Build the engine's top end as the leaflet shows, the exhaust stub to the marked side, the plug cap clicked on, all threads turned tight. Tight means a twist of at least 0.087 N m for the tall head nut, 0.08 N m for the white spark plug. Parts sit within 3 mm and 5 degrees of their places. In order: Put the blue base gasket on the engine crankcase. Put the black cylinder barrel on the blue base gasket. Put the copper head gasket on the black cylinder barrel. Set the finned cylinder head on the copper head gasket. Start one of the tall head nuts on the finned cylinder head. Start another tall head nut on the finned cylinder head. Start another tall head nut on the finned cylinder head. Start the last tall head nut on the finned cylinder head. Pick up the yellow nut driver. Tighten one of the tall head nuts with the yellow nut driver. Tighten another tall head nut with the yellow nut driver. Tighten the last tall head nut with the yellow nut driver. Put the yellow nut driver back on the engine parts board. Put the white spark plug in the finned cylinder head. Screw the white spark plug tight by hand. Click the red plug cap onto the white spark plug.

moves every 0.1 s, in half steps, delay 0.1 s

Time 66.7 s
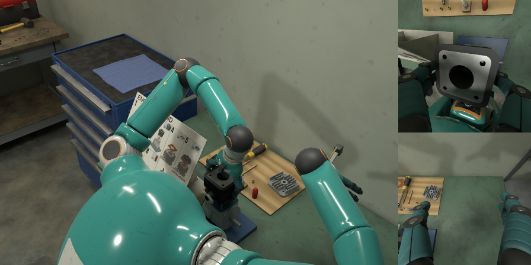C537 R592680427550571550571500430126t500425646i512574647m488574647e569647323 L518707450486594530563532430092t500557646i512448647m488448647e492635497

L500518494e508508497
L501510496e506504497
L501502496500500500500e503500497
Le500496497
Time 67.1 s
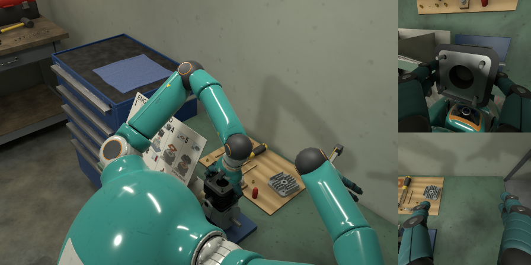C537 R592680427550571550571499430126t500425646i512574647m488574647e569647323 L518713450486594530563532429092t500557646i512448647m488448647e494638497

hold
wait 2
L503492494
L503494494
L501496493499500499500
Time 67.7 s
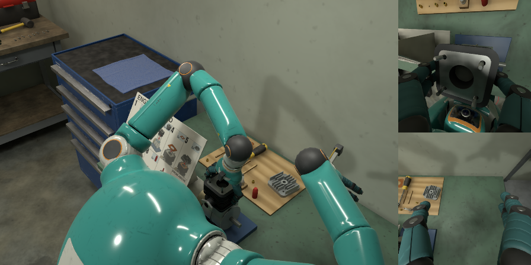C537 R592680427550571550571499430126t500425646i512574647m488574647e569647323 L518714450486594530563532429092t500557646i512448647m488448647e494638497

L501496493
L501496493
L502496491
L502496491
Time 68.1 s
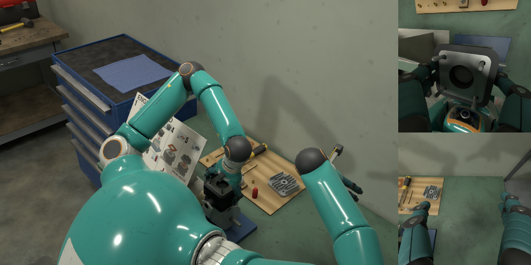C537 R592680427550571550571499430126t500425646i512574647m488574647e569647323 L518715450486594530563532429092t500556646i512448647m488448647e494638497

hold
hold
L500494497500500500500
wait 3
L500494497
hold
hold
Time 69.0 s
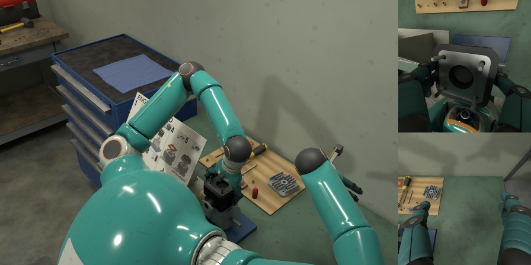C537 R592680427550571550571500430126t500425646i512574647m488574647e569647323 L518715450486594530563531429092t500556646i512447647m488447647e494638497

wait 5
L500500500t500474500i500519500m500519499
Lt500490501i500507501m500507501
Lt500501500i500499500m500499500
Lt500502500i500498500m500498500
Lt500503500i500497500m500497500
Lt500503500i500497500m500496500
Lt500507500i500492500m500492500
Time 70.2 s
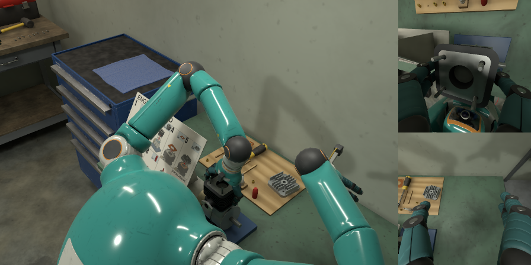C537 R592680427550571550571500430126t500425646i512574647m488574647e569647323 L518715450486594530563532429098t500559646i512444647m488444647e494638498

Lt500505500i500494500m500494500
Lt500502500
Lt500499500
hold
hold
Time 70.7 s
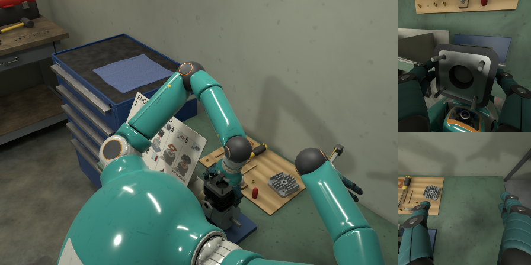C537 R592680427550571550571500430126t500425646i512574647m488574647e569647323 L518715450486594530563532429109t500564645i512438647m488438647e494638497

hold
L500486497
L501466493
L501438496
L500414506t500495500i500503499m500502499
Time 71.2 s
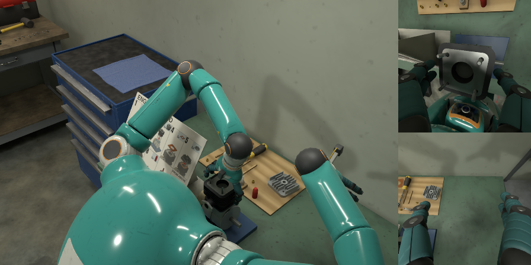C537 R592680427550571550571500430126t500425646i512574647m488574647e569647323 L518710449486594530563532429109t500564645i512438647m488438647e493637497

L504408528499498499500t500488500i500511499m500510499
L510416555496498499500t500488500i500511500m500511500
L517438583496498499500i500513500m500512500e447496546
L520460600496498499500t500495500i500513496m500512498
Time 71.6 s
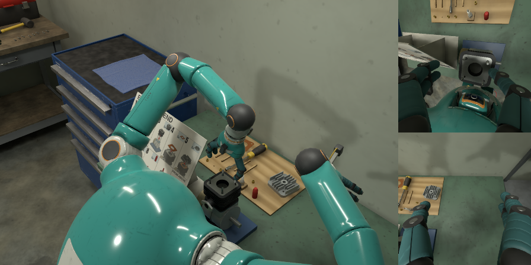C537 R592680427550571550571500430126t500425646i512574647m488574647e569647323 L520691457487595528564529429088t500553646i512448646m488447647e485632501

L521474605497496497500t500496500i500512492m500512494
L521478608497496497500t500494500i500514485m500513488
L524478608496498499500t500492496i500512488m500512486
L522480607496498499500t500491492i500511492m500511490
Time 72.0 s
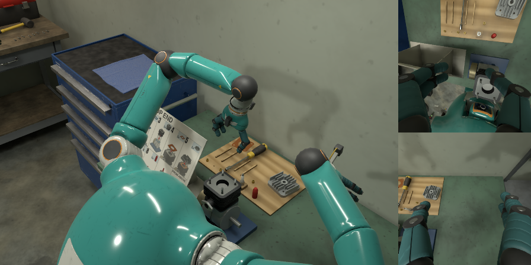C537 R592680427550571550571500430126t500425646i512574647m488574647e569647323 L525686480488596524566526430064t500547645i512467635m488464638e475635512

L522480607497498497500t500491490i500509498m500510496e469512526
L522478607496496496500t500488488i500505500m500508499e467496513
L522478607496496496500t500490491i500503500e475498510
L522478607497498497500t500493495i500502500e491508510
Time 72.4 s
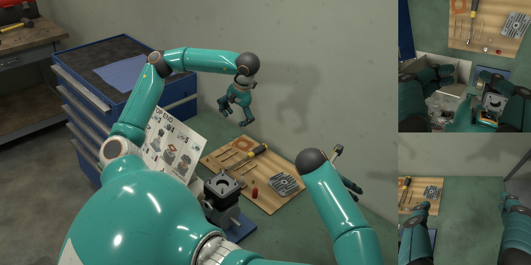C537 R592680427550571550571500430126t500425646i512574647m488574647e569647323 L530681503489597520569521430039t500532633i512476631m488476631e468638518

L522480607497498497500t500495499e503512508
L522480607497498497500t500495500e509510502
L522480607497498497500t500501500i500502499m500502499e518500492
L522480604496498496500t500497500i500499500m500500499e528500487
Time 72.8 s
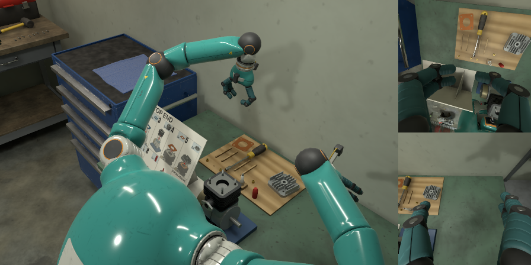C537 R592680427550571550571500430126t500425646i512574647m488574647e569647323 L536677526491598516570518431031t500526630i512478631m488478631e468640520

L523492602496496496500t500498500i500499500m500499500e540512488
L523516599496496496500
L521550581496496496500m500500501
L514582559496498496500
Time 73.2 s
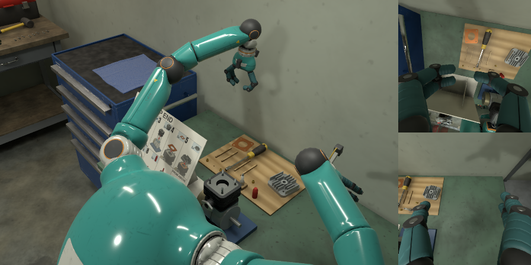C537 R592680427550571550571500430126t500425646i512574647m488574647e569647323 L540676545492599512572513432030t500524630i512477630m488477630e476643517

L509602538497498497500
L507608525497498497500
L505608518496496496500
L506608517496496496500
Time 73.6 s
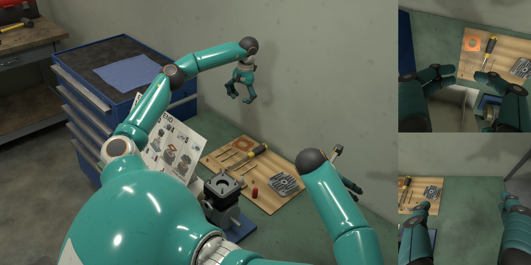C537 R592680427550571550571500430126t500425646i512574647m488574647e569647323 L542699555494600507574509433030t500524630i512477630m488478631e477653523

L505608518496498496500
L505610518496498496500
L504610520496498496500
L504608517496498496500
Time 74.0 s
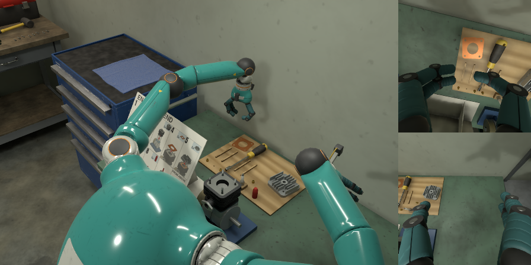C537 R592680427550571550571500430126t500425646i512574647m488574647e569647323 L543723558497600503576505435030t500524630i512477630m488478631e475664528

L504604517497498497500
L504596514497498497500
L503572508499498499500
L500544503
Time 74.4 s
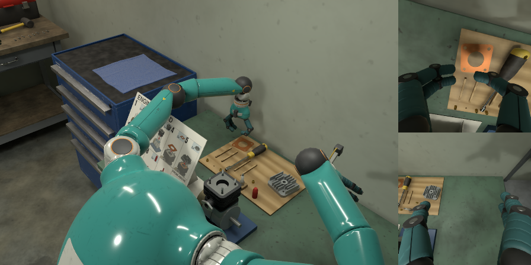C537 R592680427550571550571500430126t500425646i512574647m488574647e569647323 L544744561498600500577501436030t500524630i512477630m488478631e476676530

L500520500
hold
L499504501
hold
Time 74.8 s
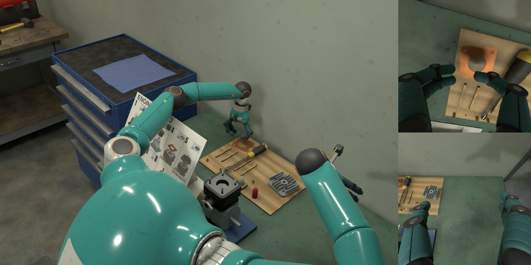C537 R592680427550571550571500430126t500425646i512574647m488574647e569647323 L544748561499600501577501436030t500524630i512477630m488478631e477679530

hold
Le506486497
Le507474493
L500496500e508470491
L501496499e511470488
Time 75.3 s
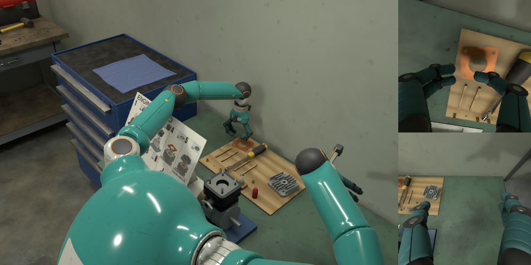C537 R592680427550571550571500430126t500425646i512574647m488574647e569647323 L544749562499600500577501436030t500524630i512477630m488478631e478676530

Le514474488
Le513470485
L500500500e512476487
L500498500e512478487
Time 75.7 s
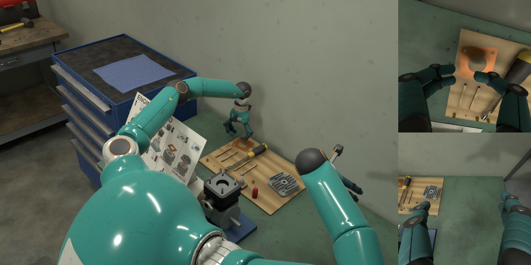C537 R592680427550571550571499430126t500425646i512574647m488574647e569647323 L544749561498600500577502436030t500524630i512477630m488478631e480670527

Le513476485
Re500500500 L501500499e518480484
L500500500499500499500e519476479
Le513482485
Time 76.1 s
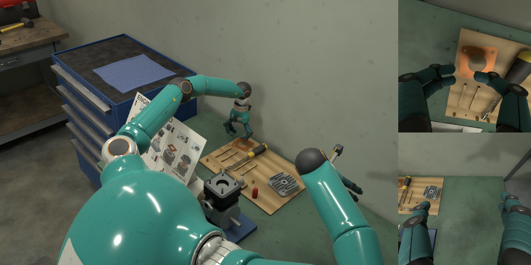C537 R592680427550571550571500430126t500425646i512574647m488574647e569647323 L544749561498600500577501436030t500524630i512477630m488478631e483667524

L500500500
hold
hold
hold
L500506500
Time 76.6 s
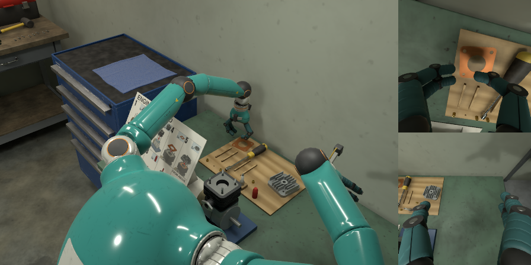C537 R592680427550571550571500430126t500425646i512574647m488574647e569647323 L544748561499600500577501436030t500524630i512477630m488478631e485664523

L500512500e498514509
L501522501499500501500e498524509
Re500500500 L500528503e500532508
L500530500497500500500e502528507
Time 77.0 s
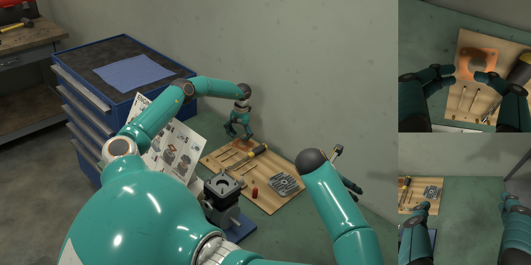C537 R592680427550571550571500430126t500425646i512574647m488574647e569647323 L544752561498600499577501436030t500524630i512477630m488478631e485667524

L500524500e502522507
L500520500e497518506
L500514500e497514506
hold
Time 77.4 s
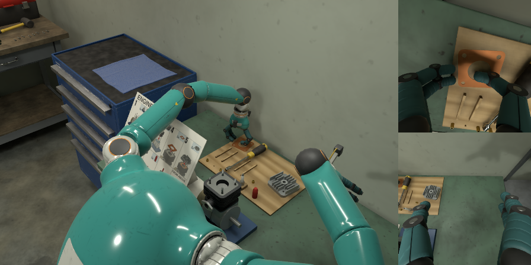C537 R592680427550571550571500430126t500425646i512574647m488574647e569647323 L544757561499600498577500436030t500524630i512477630m488478631e485673525

hold
hold
L500502500
hold
L500504500
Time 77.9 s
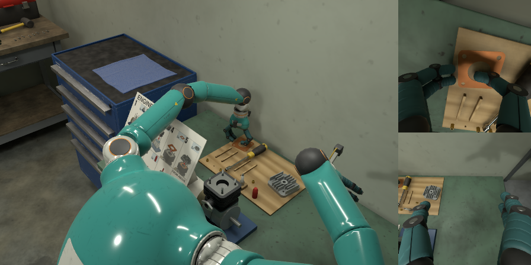C537 R592680427550571550571500430126t500425646i512574647m488574647e569647323 L544757562499600498577500436030t500524630i512477630m488478631e485673525

L500504500
L500504500
hold
L500504500
Lm500499500
hold
Lm500499500
Li500501500
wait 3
Lt500495500i500505500m500505500
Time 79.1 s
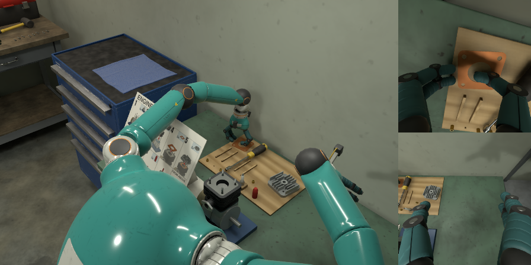C537 R592680427550571550571500430126t500425646i512574647m488574647e569647323 L544758561499600498577500436029t500524629i512478630m488477630e485673525

hold
Li500505500m500505500
Lt500497500i500505500m500505500
Li500504500m500505500
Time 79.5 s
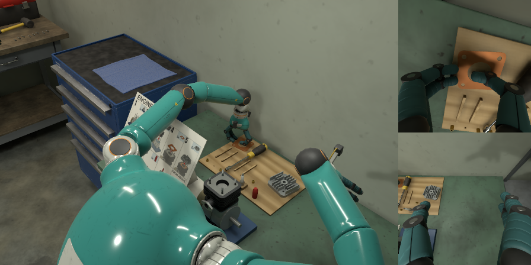C537 R592680427550571550571500430126t500425646i512574647m488574647e569647323 L544758561499600498577500436020t500519629i512483630m488482630e485673525

Lt500498500i500504500m500505500
Lt500497500i500504500m500505500
L500504500t500496500i500504500m500505500
Lt500501500i500502500m500500501
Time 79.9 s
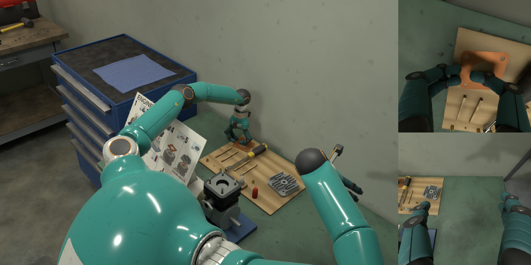C537 R592680427550571550571500430126t500425646i512574647m488574647e569647323 L544758562499600498577500436013t500517629i512487630m488487631e485674525

Lt500499499i500501499m500501499
Lt500497498m500502498
Lt500497499i500501499
L500502500t500497499i500502499m500503499
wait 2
L500500500
L500494500
L499480499e492494506
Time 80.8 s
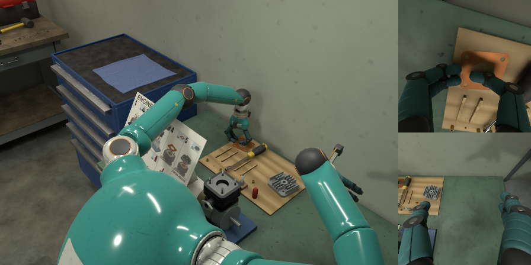C537 R592680427550571550571500430126t500425646i512574647m488574647e569647323 L544758562499600498577500436013t500517629i512487630m488487630e485674525

L499458499e486484506
L500428500e489464501
L501402499
L499392499
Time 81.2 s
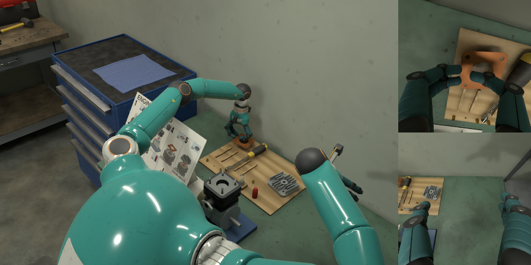C537 R592680427550571550571499430126t500425646i512574647m488574647e569647323 L544749562499600498577500436012t500517629i512488630m488488630e482669526

L499384499
L499390499499498501500
L499388499
L500388497
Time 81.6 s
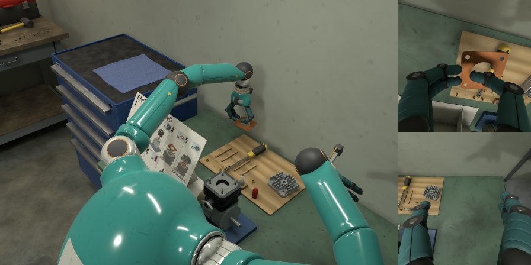C537 R592680427550571550571500430126t500425646i512574647m488574647e569647324 L544728561499600499577500436012t500517629i512488630m488488630e481659523

L500392497
L500408497
L498424496
L498434496
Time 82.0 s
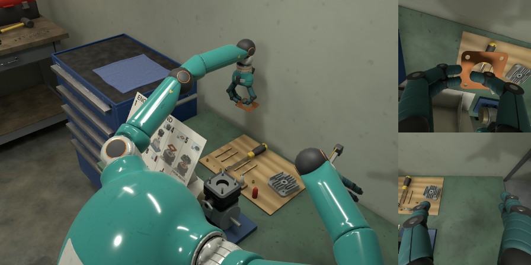C537 R592680427550571550571500430126t500425646i512574647m488574647e569647324 L544702561499600498577500437012t500517629i512488630m488488630e485654518

L495440487
L492450474500502500500t500496498i500502500m500503499
L486450465500502500500
L484456458e450438498
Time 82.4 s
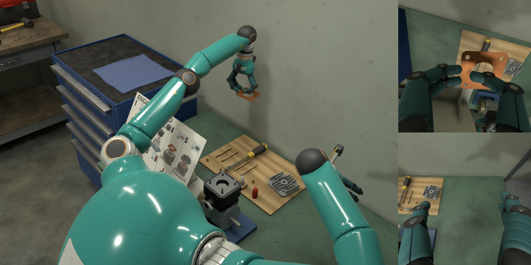C537 R593680427550571550571500430126t500425646i512574647m488574647e569647324 L544691559498600498577500436012t500517629i512488630m488488630e488651514

L485472448500502500500e439440502
L481488437500504500500
L475496429497504500500
L472498415497504500500e426474514
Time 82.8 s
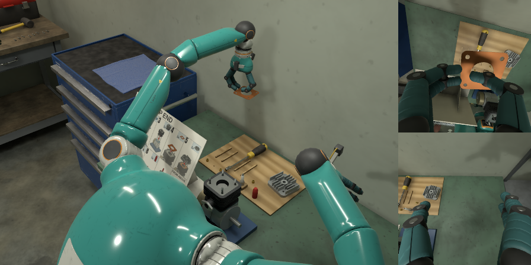C537 R592680427550571550571500430126t500425646i512574647m488574647e569647323 L540683548498600499576501435012t500517629i512488631m488488631e475638515

L468500401500504500500e429486519
L467500394500506500500e436490514
L465500393e450498514
L466502391497506500500e462506515
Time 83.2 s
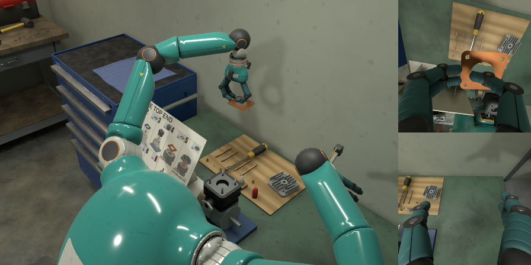C537 R592680427550571550571500430126t500425646i512574647m488574647e569647323 L533682528498600500574501432012t500517629i512488631m488488631e459634518

L466502394499506501500e474510514
L466500394499506501500e482504508
L466500394e492502503
L466500391499504501500e501502501
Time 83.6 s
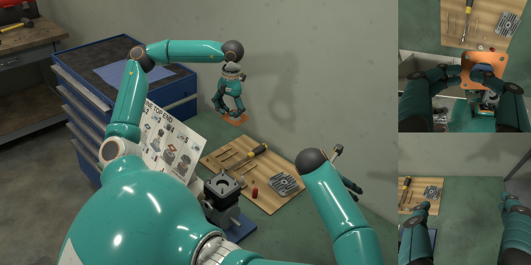C537 R592680427550571550571500430126t500425646i512574647m488574647e569647323 L525682505498600500571501429012t500517629i512488631m488488631e453635520

L466502391499506501500e510504501
L468500393497506500500e515496495
L468502393497506500500e525494490
L466500391499506501500e530490484
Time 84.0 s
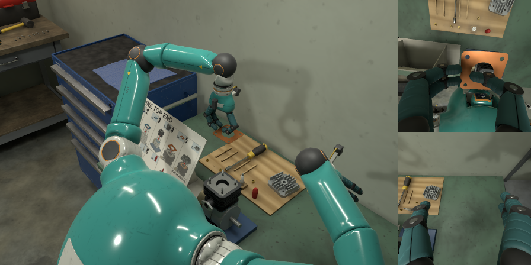C537 R592680427550571550571500430126t500425646i512574647m488574647e569647323 L517682482498600500568501427012t500517629i512488631m488488631e454635520

L465504393e542492481
L468514395499504501500e550496481
L473532405497506500500e553500480
L481560434e545510489
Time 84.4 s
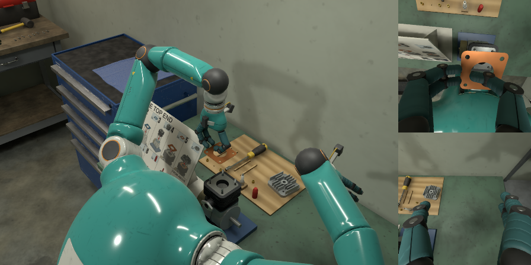C537 R592680427550571550571500430126t500425646i512574647m488574647e569647323 L510683459498600501566502425012t500517629i512488631m488488631e462633516

L490578467e533518500
L498570490499500501500
L501544499
L500520500
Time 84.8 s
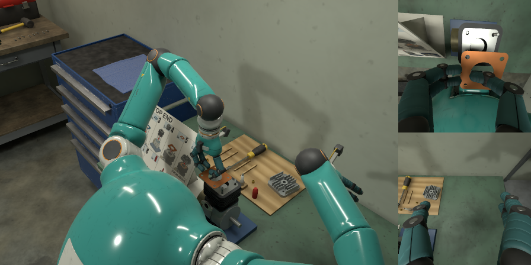C537 R592680427550571550571500430126t500425646i512574647m488574647e569647323 L506697450498600500565501424012t500517629i512488631m488488631e470635515

hold
hold
L501500501
L506500505
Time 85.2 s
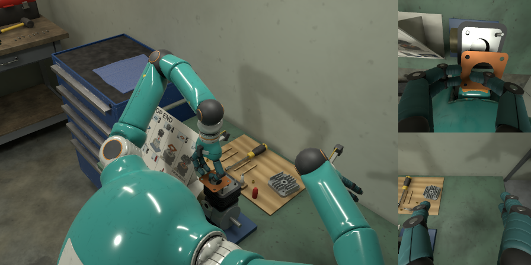C537 R592680427550571550571500430126t500425646i512574647m488574647e569647323 L506700450498600500564501424012t500517629i512488631m488488631e471636515

L510502509499500499500
L519504517498500496500
L524504524
L524508524497498497500
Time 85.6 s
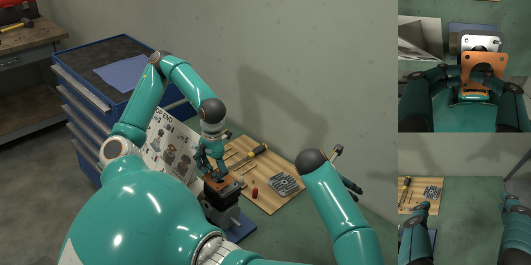C537 R592680427550571550571500430126t500425646i512574647m488574647e569647323 L510700453499600499564499424012t500517629i512488631m488488631e470638517

L519512520
L512512511
L503510503501500499500
hold
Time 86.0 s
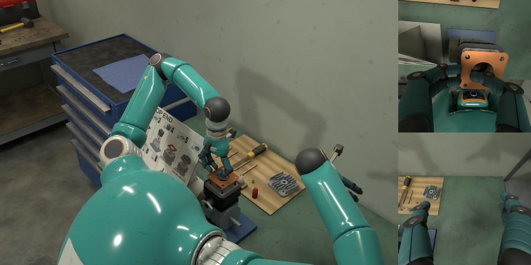C537 R592680427550571550571500430126t500425646i512574647m488574647e569647323 L513703456500600497565498424012t500517629i512488631m488488631e470641519

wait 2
L500500500
L500502500
L500504500
L499506499
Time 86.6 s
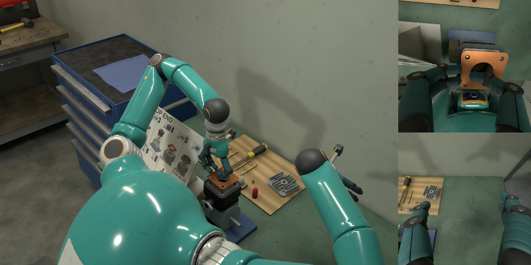C537 R592680427550571550571500430126t500425646i512574647m488574647e569647323 L513703456501600498565498424012t500517629i512488631m488488631e470641519

L499508499
L500508500
L500508500
L499508501
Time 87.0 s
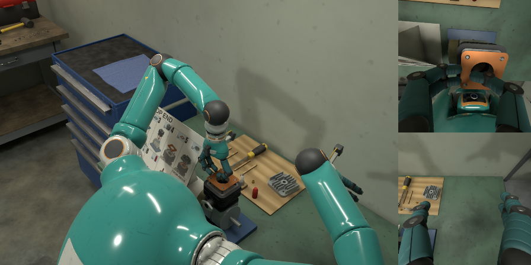C537 R592680427550571550571500430126t500425646i512574647m488574647e569647323 L513705456501600498565498424012t500517629i512488631m488488631e471642519

L499508501
L500506500e499496499
hold
hold
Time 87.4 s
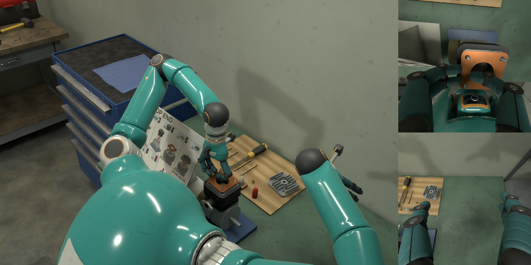C537 R592680427550571550571500430126t500425646i512574647m488574647e569647323 L513706456501600498565498424012t500517629i512488631m488488631e471642520

hold
hold
L501508499500502500500
L500514497
L499512499
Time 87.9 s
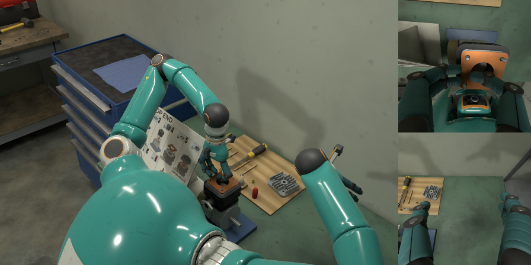C537 R592680427550571550571500430126t500425646i512574647m488574647e569647323 L513708455501600498564498424012t500517629i512488631m488487631e471642519

hold
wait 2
Lt500498499i500501499m500502499
Lt500499500i500501500m500501500
Lt500502500i500498500m500498500
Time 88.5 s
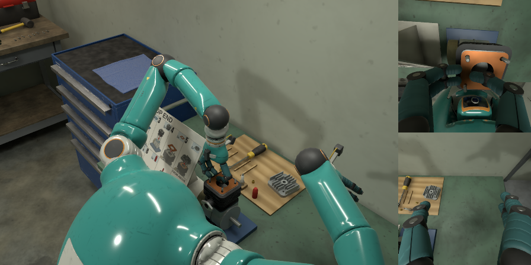C537 R592680427550571550571500430126t500425646i512574647m488574647e569647323 L513709455500600498564498424012t500517629i512487631m488487631e471642520

Lt500503500i500497500m500497500
Lt500509500i500490500m500490500
Lt500506500
hold
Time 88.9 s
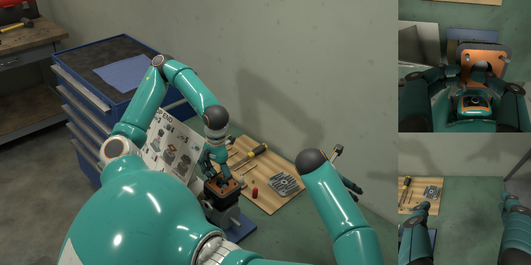C537 R592680427550571550571500430126t500425646i512574647m488574647e569647323 L512708455500600498564498424020t500521630i512484631m488484631e471642520

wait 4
Lt500499500
hold
hold
L501486499
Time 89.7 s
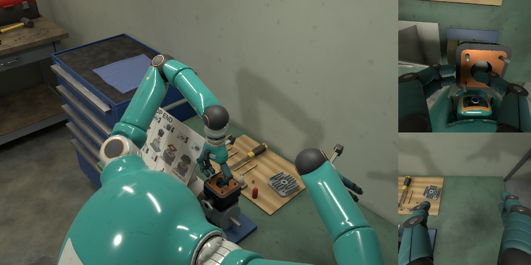C537 R592680427550571550571500430126t500425646i512574647m488574647e569647323 L512708455501600498564498424029t500524630i512478631m488477631e471642520

L503468500t500504500i500496500m500496500
L507440504500504500500t500511502i500488504m500488504
L518420510500512500500t500514509i500480515m500480515
L542422525503526497500t500524515i500477514m500477514e498486490
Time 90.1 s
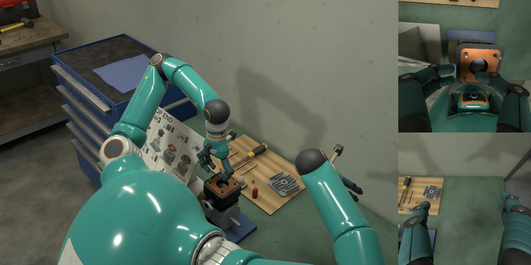C537 R592680427550571550571500430126t500425646i512574647m488574647e569647323 L513702456501600498564498423037t500528630i512473632m488473632e470640519

L567442539504538496500t500527513i500478509m500478509e515500492
L580464546504546496500t500523506i500483503m500483503e528514496
L583482548504548493500i500486501m500486501e533522500
L580496548504548493500t500507499e531526501
